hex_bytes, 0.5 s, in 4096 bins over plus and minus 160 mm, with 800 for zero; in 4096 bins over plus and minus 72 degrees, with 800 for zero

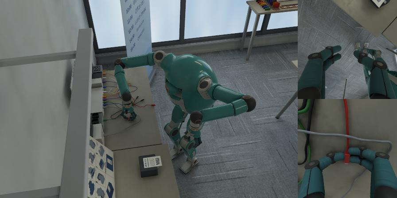R -232 1563 1427, -1 100 -4, 97 0 -25, 7, tips 0 -14 129, 12 10 129, -12 11 130. L 199 1326 1003, -4 100 4, -63 -5 78, 30, tips 0 24 145, 12 -23 146, -12 -23 146. Base. Camera 2312, -3 69 73, 100 5 0

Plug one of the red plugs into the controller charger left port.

7E27FD62F800800800FFF800800800800800800800800800800800800800800800C30800800800800800800800800800800800800
